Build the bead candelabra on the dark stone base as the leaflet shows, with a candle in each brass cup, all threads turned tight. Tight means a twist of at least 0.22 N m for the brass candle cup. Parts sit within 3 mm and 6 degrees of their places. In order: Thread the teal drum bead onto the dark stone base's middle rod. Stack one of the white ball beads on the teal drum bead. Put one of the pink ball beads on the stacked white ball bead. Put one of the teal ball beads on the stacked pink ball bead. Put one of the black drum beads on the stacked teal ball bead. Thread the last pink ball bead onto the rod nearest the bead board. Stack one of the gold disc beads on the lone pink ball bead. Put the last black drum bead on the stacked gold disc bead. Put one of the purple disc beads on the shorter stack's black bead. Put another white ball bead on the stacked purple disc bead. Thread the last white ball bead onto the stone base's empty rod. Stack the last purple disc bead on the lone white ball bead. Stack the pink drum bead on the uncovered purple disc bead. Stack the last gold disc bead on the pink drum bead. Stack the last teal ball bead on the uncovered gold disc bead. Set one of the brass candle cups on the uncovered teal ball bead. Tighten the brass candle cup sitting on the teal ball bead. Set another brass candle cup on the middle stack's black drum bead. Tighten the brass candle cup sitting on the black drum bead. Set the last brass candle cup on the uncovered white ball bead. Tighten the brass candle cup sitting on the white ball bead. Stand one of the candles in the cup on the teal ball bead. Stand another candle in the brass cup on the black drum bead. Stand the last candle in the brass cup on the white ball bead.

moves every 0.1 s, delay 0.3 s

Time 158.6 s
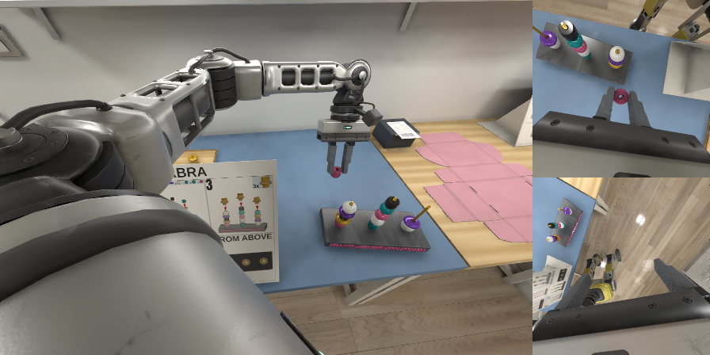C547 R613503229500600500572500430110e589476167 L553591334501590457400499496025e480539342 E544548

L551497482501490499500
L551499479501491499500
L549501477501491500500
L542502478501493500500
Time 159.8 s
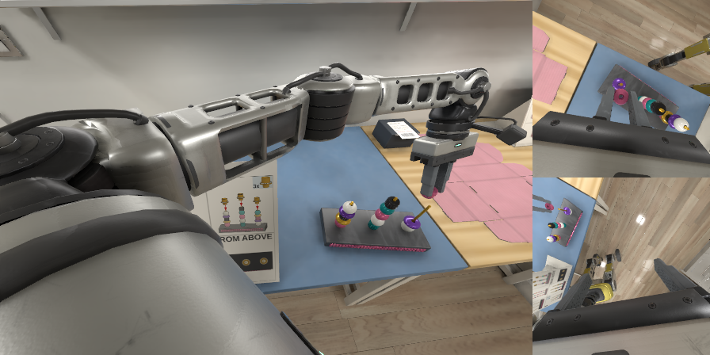C548 R613503229500600500572500430110e589476167 L600589316513591460405500469025e524537316 E544548

L502509495
L500510499
L500513500
L500523500
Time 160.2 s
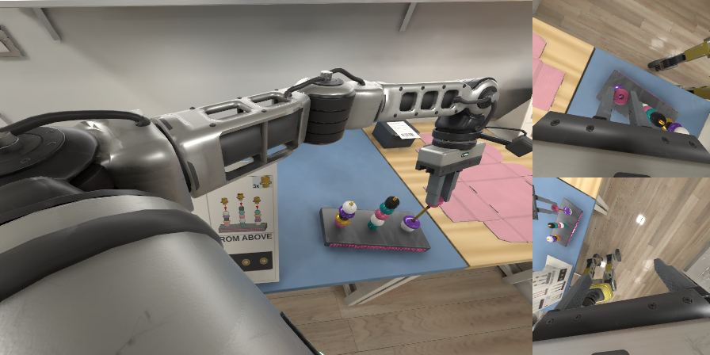C547 R613503229500600500572500430110e589476167 L601592311513591460405500469025e524538315 E544548

L500532500
L500534500
L500531500500500500511
L500518500
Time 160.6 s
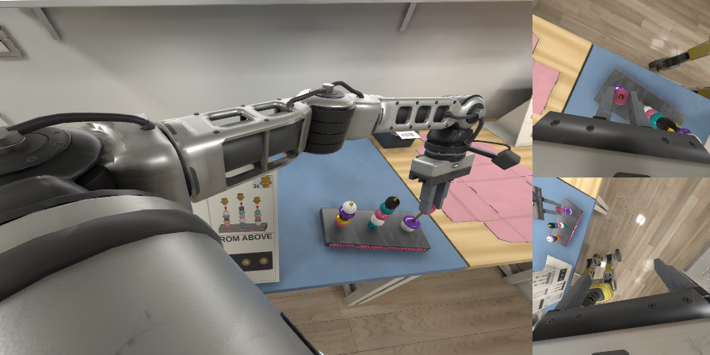C547 R613503229500600500572500430110e589476167 L601600311513591460405500469025e525542314 E544548

L500506500
hold
hold
hold
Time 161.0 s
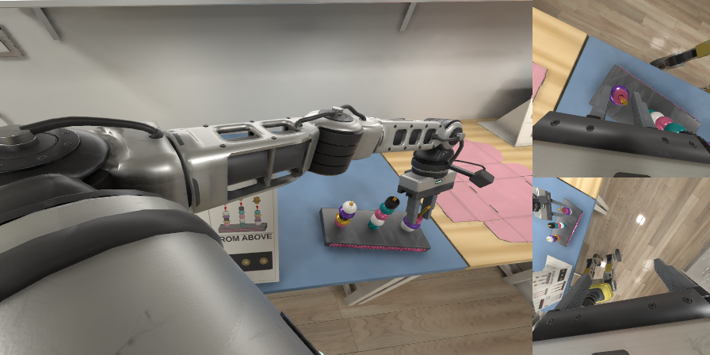C547 R613503229500600500572500430110e589476167 L601611310513590459405500469036e528547308 E544548

L498482510500496500500
L494465521500493500500
L487460528500488500500
L480463528500484500500
L470474529500482500500e451484544
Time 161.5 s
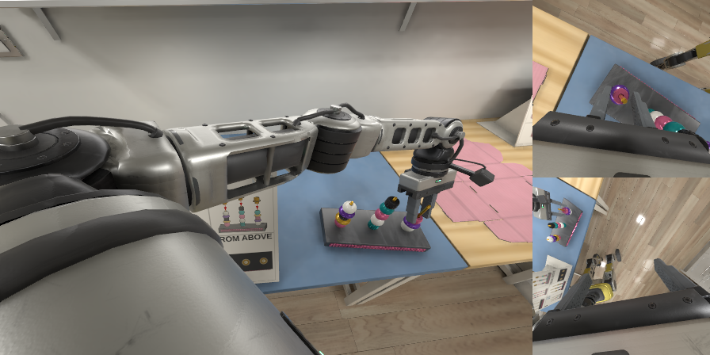C547 R613503229500600500572500430110e589476167 L601608312514591460406500467036e526546311 E544548

L461486528500482500500e445491539
L455498524499482500500e441497533
L454506521499482500500e441501525
L453510521499483500500e442503518
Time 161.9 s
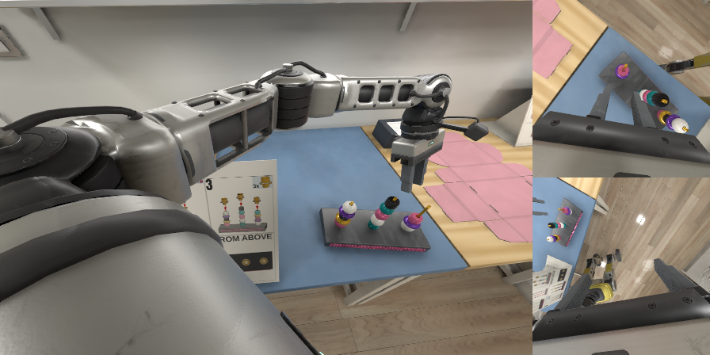C547 R613503229500600500572500430110e589476167 L592593325522591465415500447036e509539330 E544548

L453509521500483500516
L452510521500482500500
L452510521500482500500
L452510521500483501500
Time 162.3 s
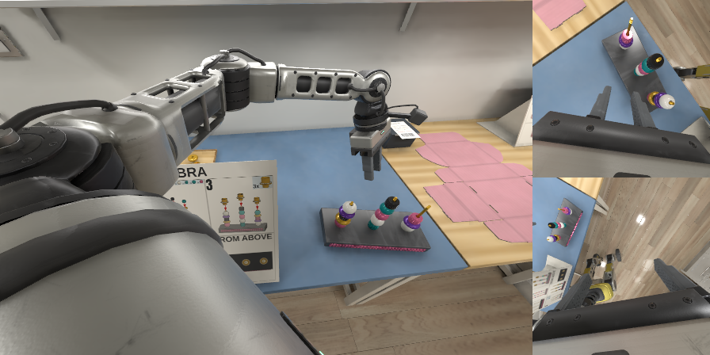C547 R613503229500600500572500430110e589476167 L572594335532591472434500425036e483539342 E544548

L452510521500483501500
L452510521499482500500
L452509521499482500500
L451509521500482500500
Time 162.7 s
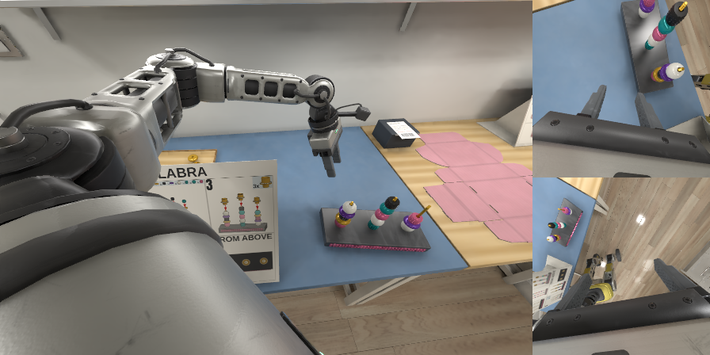C547 R613503229500600500572500430110e589476167 L550598345538591482457500410052e459539343 E544548

L451509520500482500500
L451509520500483500500
L450509520500483501500
L450509520500482501500
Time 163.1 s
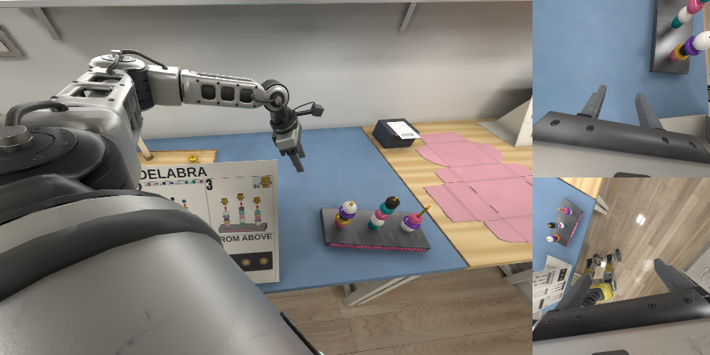C547 R613503229500600500572500430110e589476167 L529602354542591493484500401052e438538338 E544548

L450508520500482500500
L450508519500482500500
L450508519500482500500
L449508519500482500500
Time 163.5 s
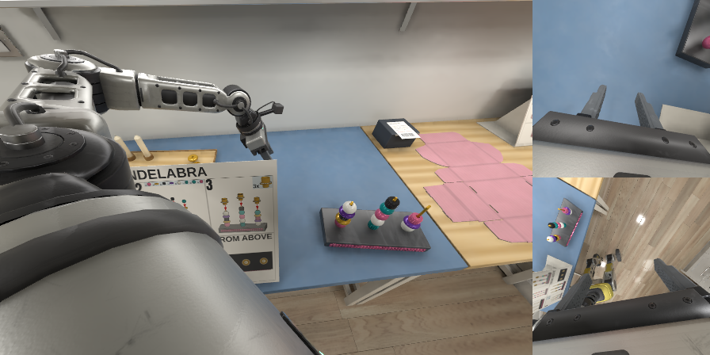C547 R613503229500600500572500430110e589476167 L506606363542591505511500401052e422535329 E544548

L449508518500482500500
L449508518500482500500e485495484
L448508518500482501500e488497486
L449507519500482501500e490496487
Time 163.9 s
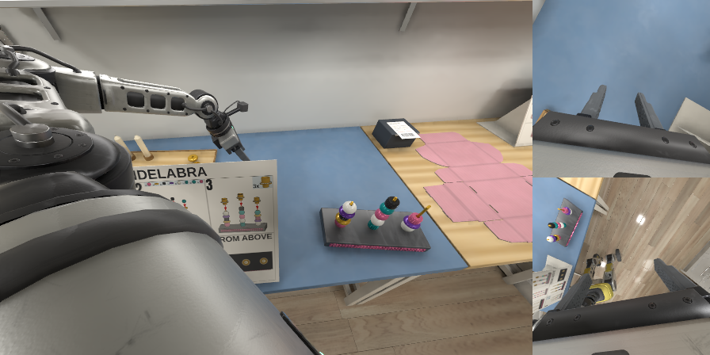C547 R613503229500600500572500430110e589476167 L484610372539591516538500408052e412531320 E544548

L449508518500482500500e493498491
L448508518500482500500
L449507518501483500500
L455507515500487501500
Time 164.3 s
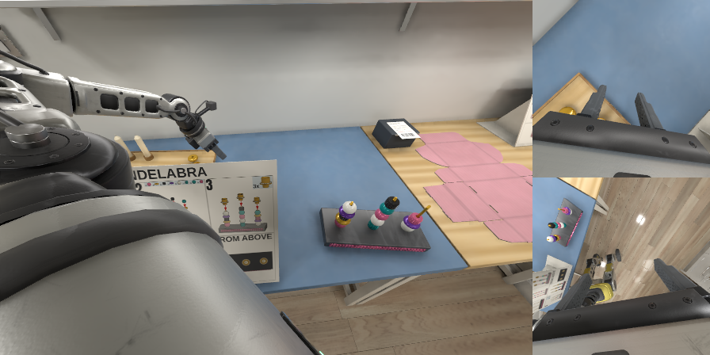C547 R613503229500600500572500430110e589476167 L461613380533591526563500422052e406529314 E544548

L463506512500490501500
L479503507
hold
L500500500500500500500
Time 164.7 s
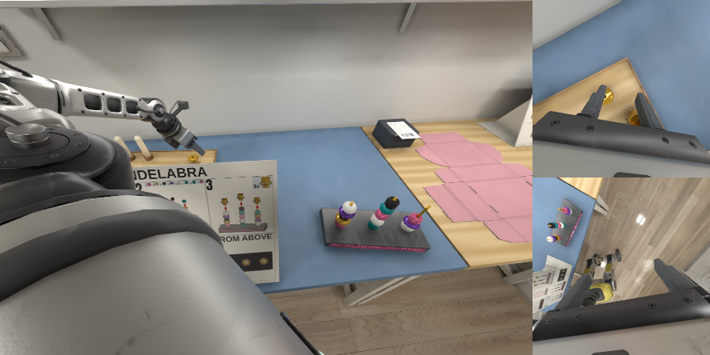C547 R613503229500600500572500430110e589476167 L439617388526591534580500440052e405529312 E544548

hold
hold
L500510500
L500521500
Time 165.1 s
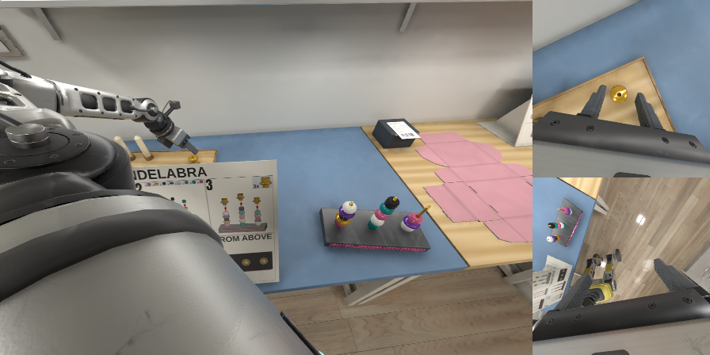C547 R613503229500600500572500430110e589476167 L434617389524591535582500443052e405529312 E544548

L501523501
L500520501
L500512500
hold
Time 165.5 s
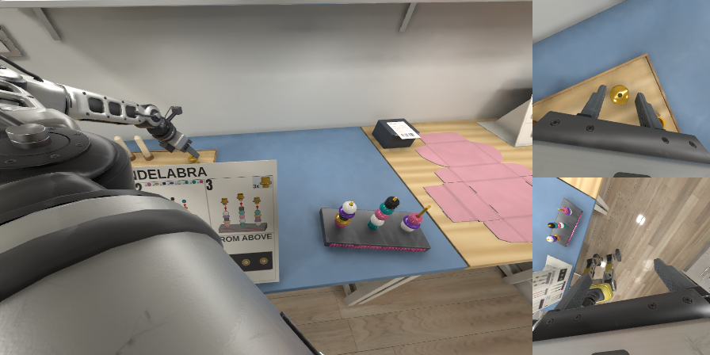C547 R613503229500600500572500430110e589476167 L434623390524591535582500443052e406530314 E544548

hold
L500500500500500500476
L500500500
hold
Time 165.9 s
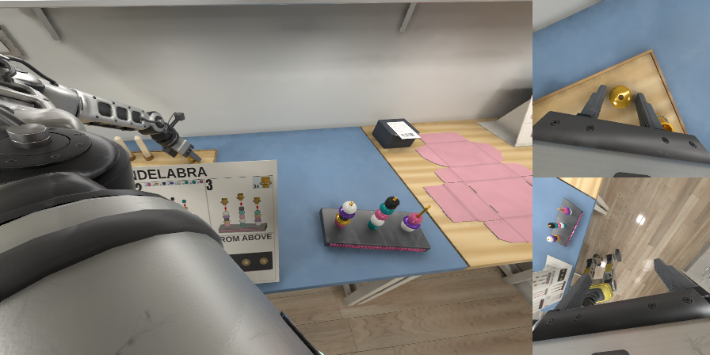C547 R613503229500600500572500430110e589476167 L434628390524591535582500443052e408532317 E544548

hold
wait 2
L503481499500499500500
L507463497500497500500
L519462491500496500500e488490483
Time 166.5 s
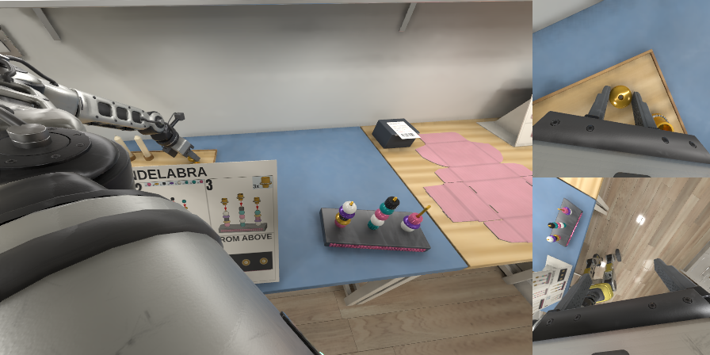C547 R613503229500600500572500430110e589476167 L434628390524591535582500443039e408532317 E544548

L534471487500496500500e492495488
L544480485500496500500e498495496
L547486483500496500500e502497503
L549489481500495500500e504501506
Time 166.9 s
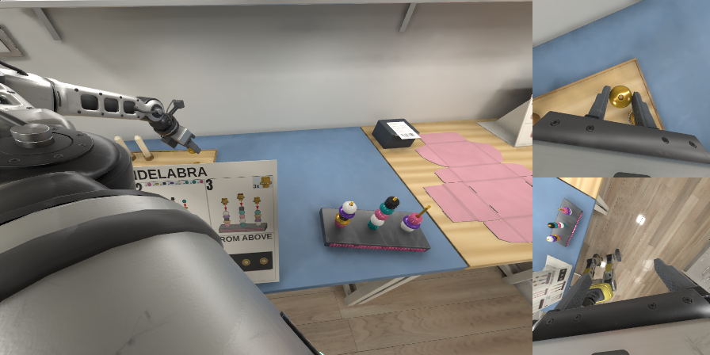C547 R613503229500600500572500430110e589476167 L440614387522591536585500447039e404528311 E544548

L550488482500495499500
L549489481499495499500
L549488482500495499500
L550488482500496500500
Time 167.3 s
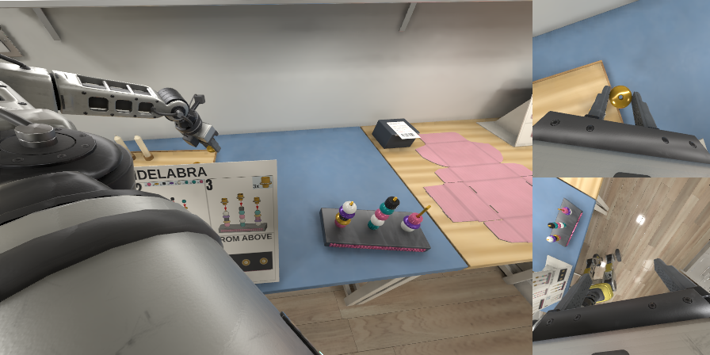C547 R613503229500600500572500430110e589476167 L461607379519591538588501453039e405527311 E544548

L550488482500496500500
L549489481500495500500
L549489481500495500500
L549488481499495499500e536508529
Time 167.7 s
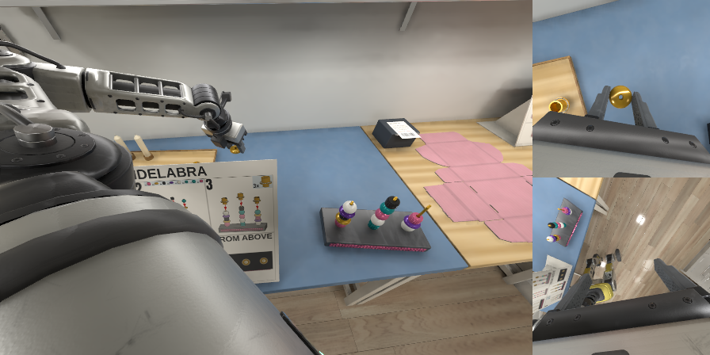C547 R613503229500600500572500430110e589476167 L483602371517591539591500459039e410530319 E544548

L549488480499496499500e542506527
L548488480500496500500e546509525
L548491478500496500500e550511522
L548490478500496500500e553507519
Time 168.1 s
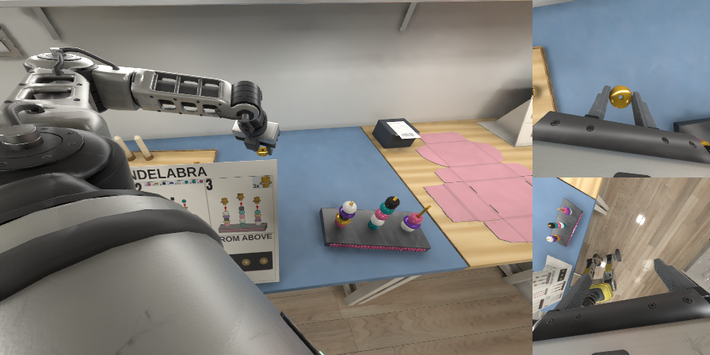C548 R613503229500600500572500430110e589476167 L505597362515591540594500466039e424535331 E544548

L547490477500495500500
L547490476500495500500
L547490476500496500500
L546491475500496500500
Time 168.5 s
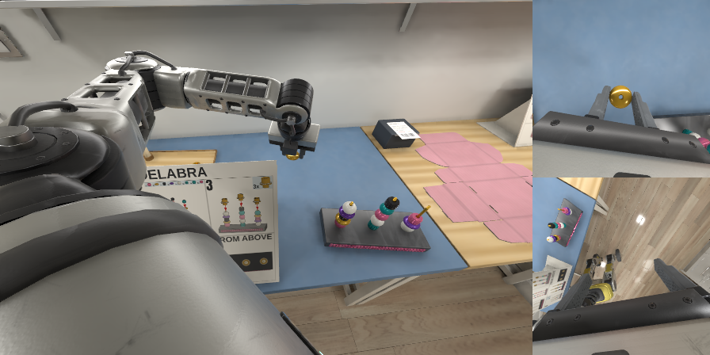C547 R613503229500600500572500430110e589476167 L527592352512591541596500472039e446539341 E544548

L546492473500496499500
L546492472500496499500e555498491
L546492472500496500500e556495486
L545492472500495500500
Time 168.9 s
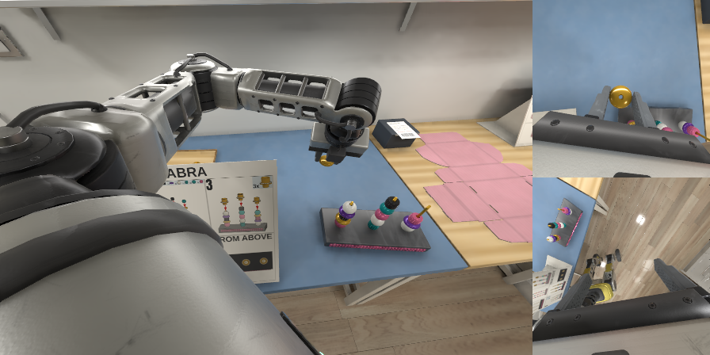C548 R613503229500600500572500430110e589476167 L547588341509591541598500479039e472541343 E544548

L544493471500495499500e551491478
L544493470500496499500e549486474
L544492470500497500500e546487470
L545493471500497499500
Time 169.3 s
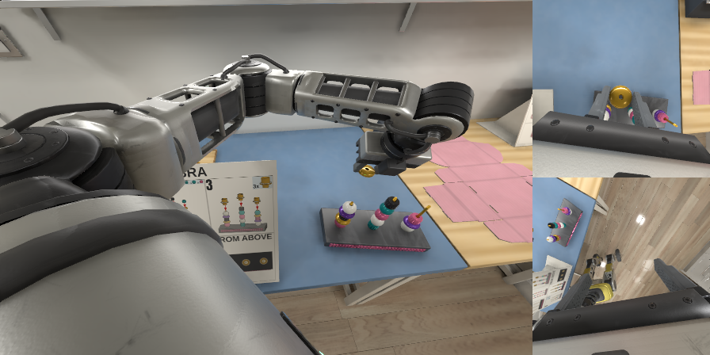C547 R613504229500600500572500430110e589476167 L568585329505591542599500486039e496540337 E544548

L544495471500498499500
L541502473
L535513477
L523524485
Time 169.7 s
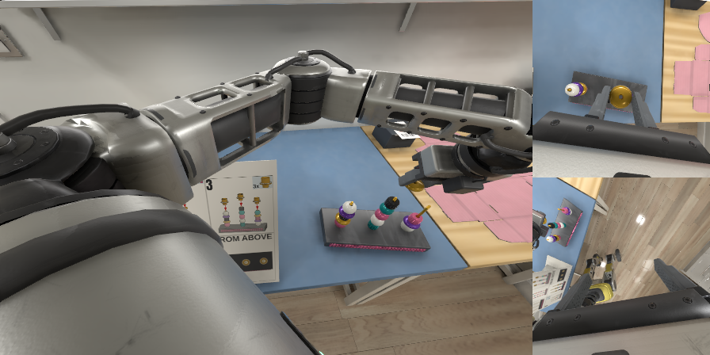C547 R613503229500600500572500430110e589476167 L587582315503591542600500492039e517535323 E544548

L512528493
L504519499
hold
hold
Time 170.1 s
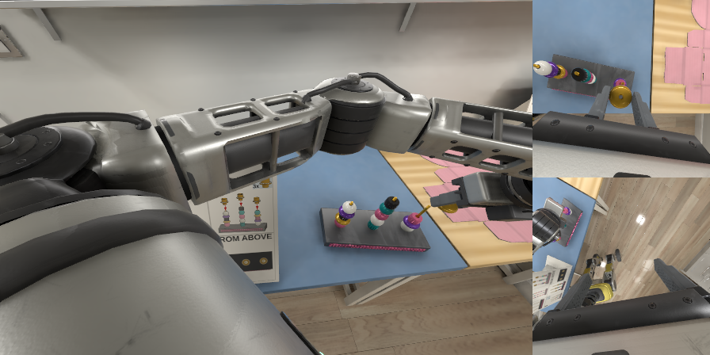C547 R613503229500600500572500430110e589476167 L600588306503591542600500492039e530536308 E544548

hold
L500502510
L500503519
L500506517
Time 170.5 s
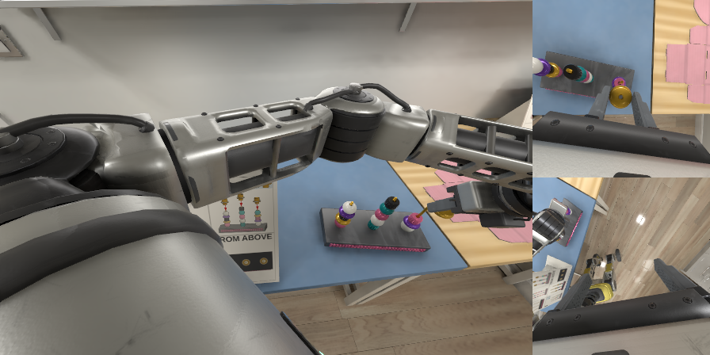C547 R613503229500600500572500430110e589476167 L601591306504591542600500492039e531539306 E544548

L501508510
L501509504
L500510500
L500514499
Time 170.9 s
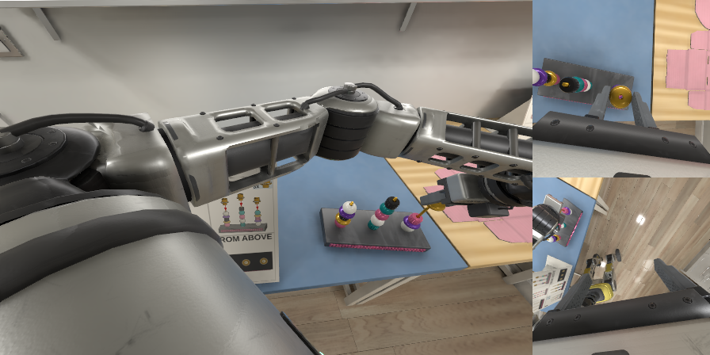C548 R613503229500600500572500430110e589476167 L601594312504591542600500492039e530539308 E544548

L500519500
L500524500
L500526500500500501512
L500516500
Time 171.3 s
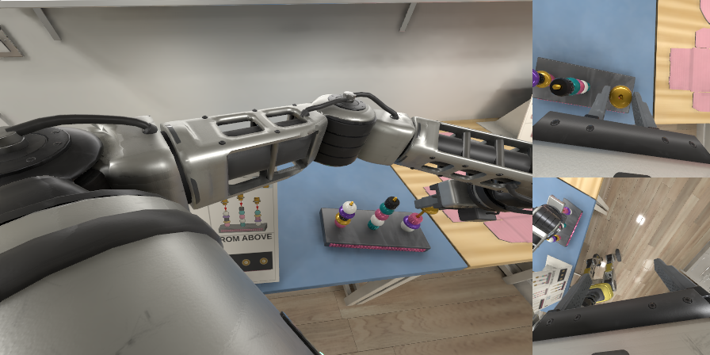C547 R613503229500600500572500430110e589476167 L601599313504591542600500492039e530542307 E544548

hold
hold
hold
hold
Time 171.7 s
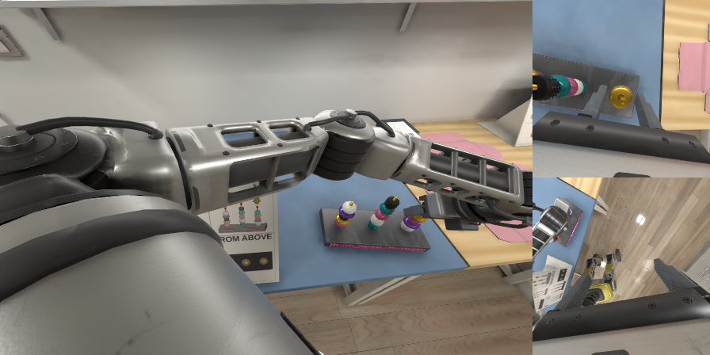C547 R613503229500600500572500430110e589476167 L601608313503591542600501492051e530546305 E544548

L500479500500497499500
L497459501500494499500
L489452506500491500500
L480457512500488501500
L469471520500487501500
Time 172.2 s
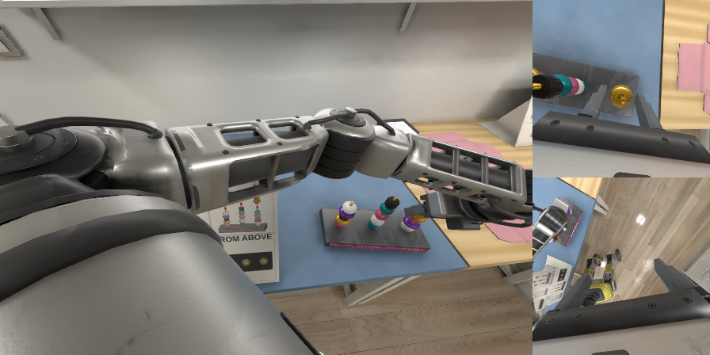C548 R613503229500600500572500430110e589476167 L601604313503591542600500494051e530545306 E544548

L459488526500486500500
L454502530500486500500
L453511530500486501500e465499533
L453515530500486501500e466494529
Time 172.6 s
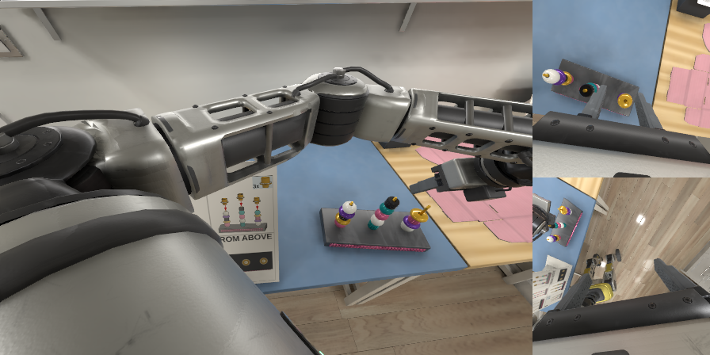C547 R613504229500600500572500430110e589476167 L592586318496591542599500510051e525536315 E544548

L453515529500486500494e465497526
L453515528499486500500e464500523
L452515527499486501500e462505520
L452514525500486501500e461507517
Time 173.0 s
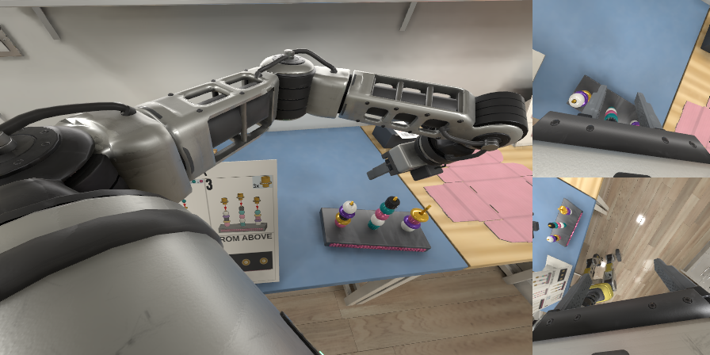C548 R613503229500600500572500430110e589476167 L572589331487590541595500531051e510535329 E544548

L451513523500486500500
L449513520500486500500
L448512518500486500500
L447511515500486501500
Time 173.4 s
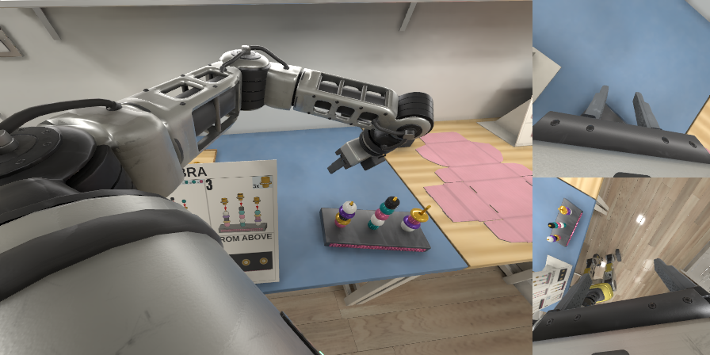C548 R613503229500600500572500430110e589476167 L551595343479591537586500551045e493537339 E544548

L447510513500486501500
L446510510500486500500
L445509508500486500500
L445508505499486501500
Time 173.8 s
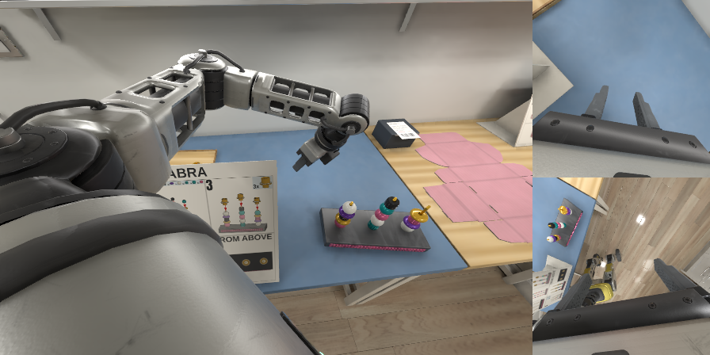C548 R613504229500600500572500430110e589476167 L528601351471591531573499568045e473539343 E544548

L445507503499486501500
L445506501500486500500
L445506499500486500500
L445506499500486501500
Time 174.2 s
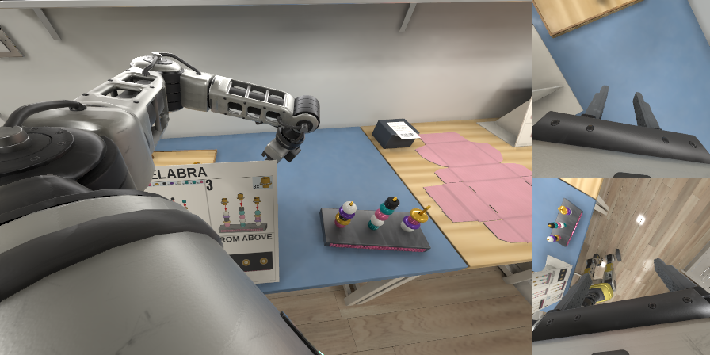C547 R613504229500600500572500430110e589476167 L503605355465591524557500582045e452540342 E544548

L445506498500486501500
L445506498500487500500
L445506498500487500500
L445506498500486500500
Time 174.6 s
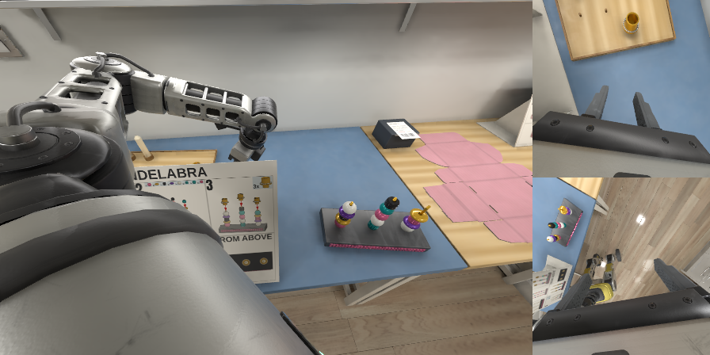C547 R613504229500600500572500430110e589476167 L479608355461591516538500593045e432538335 E544548

L445506498500486500500
L445506498500486500500e474491473
L445506498500486500500e477493474
L445505498500487500500e482492475
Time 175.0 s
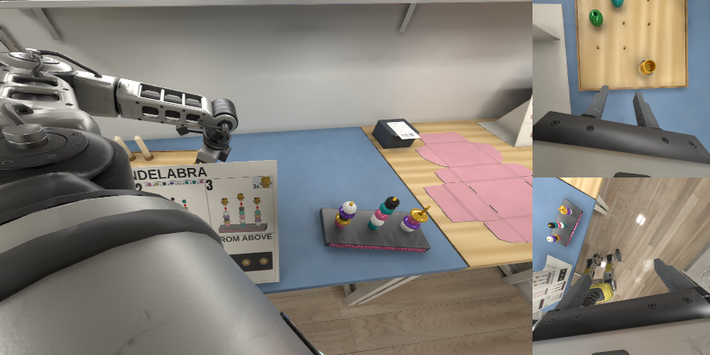C547 R613504229500600500572500430110e589476167 L454610354458591508517500598045e415533324 E544548

L446505498500487500500e485494478
L446506498500488500500
L447506499500490500500
L453506499
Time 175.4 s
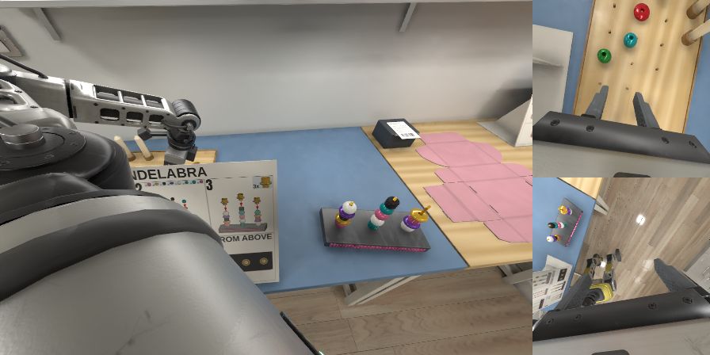C547 R613503229500600500572500430110e589476167 L429613353458591498496500600045e405529312 E544548

L463505500
L479502500
hold
L500500500
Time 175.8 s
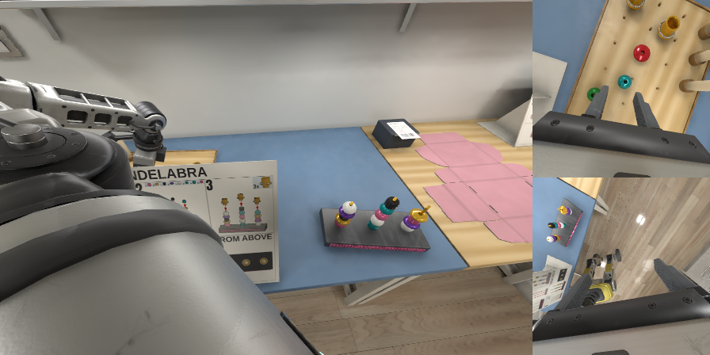C547 R613504229500600500572500430110e589476167 L406616353459591492482500598045e400527304 E544548

hold
L501500500500499500500
hold
L500506501
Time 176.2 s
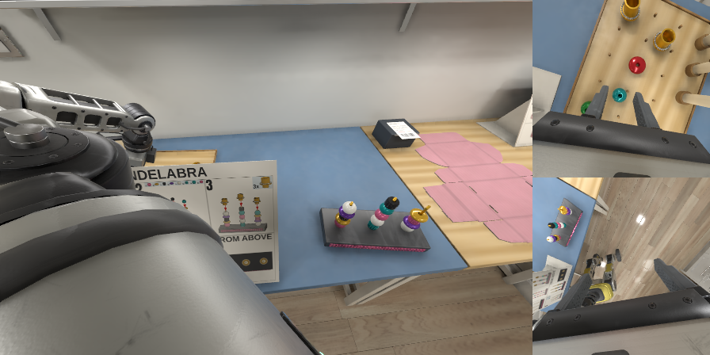C547 R613504229500600500572500430110e589476167 L401616353459591492482500598045e400526302 E544548

L500516501
L501522500
L501522500
L500516500
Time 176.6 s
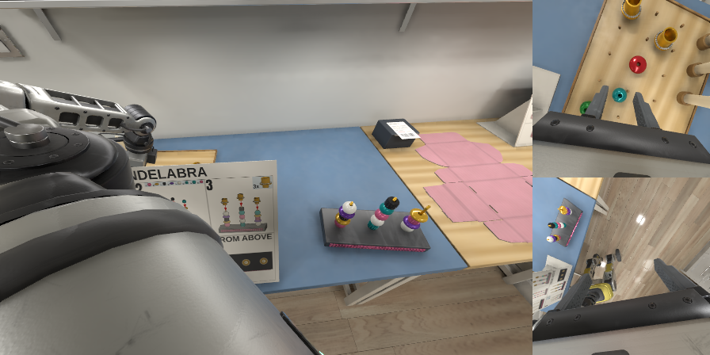C547 R613504229500600500572500430110e589476167 L401618353459591492481500598045e400526303 E544548

L500507500
hold
hold
L500500500500500500476
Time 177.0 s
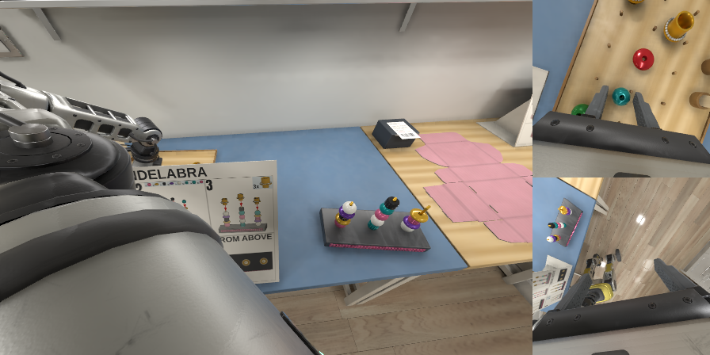C548 R613504229500600500572500430110e589476167 L401626353459591492481500598045e403528308 E544548

hold
hold
hold
hold
hold
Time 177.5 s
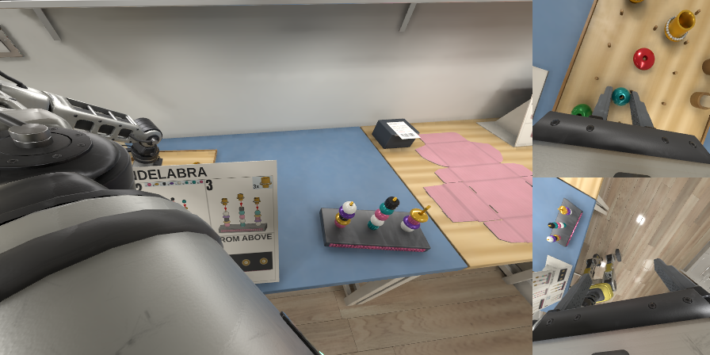C547 R613504229500600500572500430110e589476167 L401627353459591492481500598030e403528309 E544548

L503485501500504500500e494500490
L510472502500507500500
L524476503500511500500
L538486505500514501500
L548492507500516501500
L552493507500518500500
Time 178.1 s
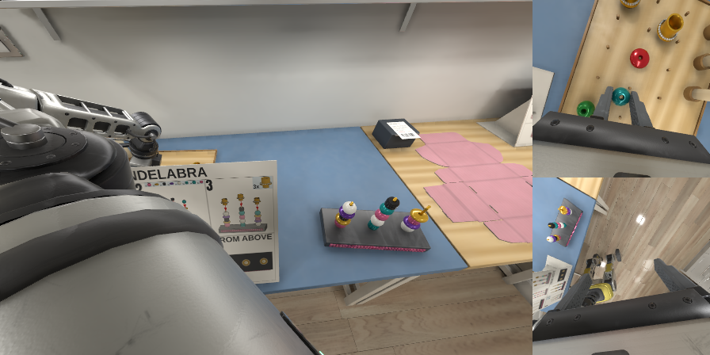C548 R613504229500600500572500430110e589476167 L403620353458591494487500599030e401527305 E544548

L553493507500518500500
L553493507500518500500
L553493508500518500500
L554493508500518500500
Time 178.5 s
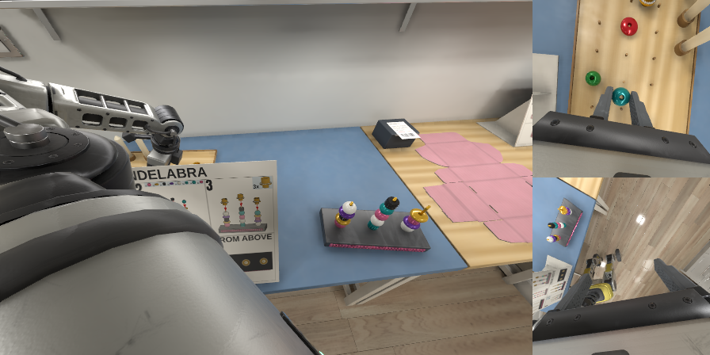C548 R613504229500600499572500430110e589476167 L423615356458590505511500599030e403528309 E544548

L554493507500518499500
L554493506499518499500
L554492507500518500500
L554493507500518500500
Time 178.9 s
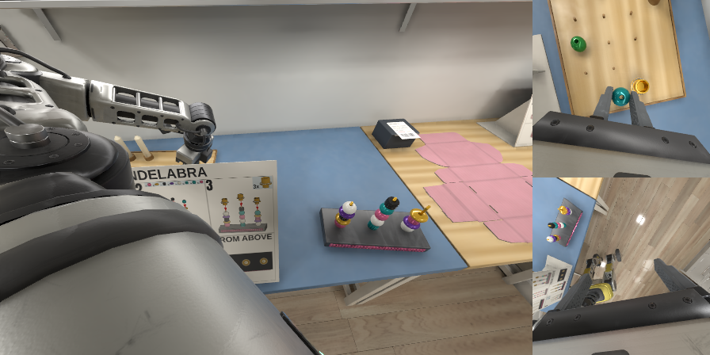C547 R613504229500600500572500430110e589476167 L447612359460590517538500592030e411532320 E544548

L554493507500518500500
L554492507500518500500e534504521
L554492506500518500500e535501519
L554493505500518500500e538501517
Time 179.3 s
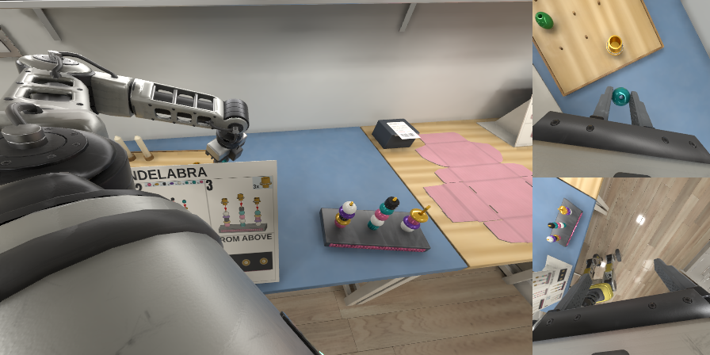C547 R613504229500600500572500430110e589476167 L471609362467591526563500578030e423536330 E544548

L554493503500518500500
L554492500500518499500
L554491497500518499500
L554491494500518500500
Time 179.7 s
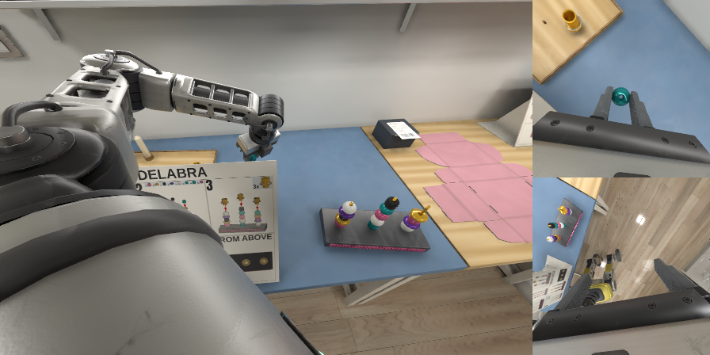C547 R613504229500600500572500430110e589476167 L495606365475590534582501558030e440538339 E544548

L554490490500518500500
L553490486500518499500
L551490483500518499500
L549490480500518500500e536494499
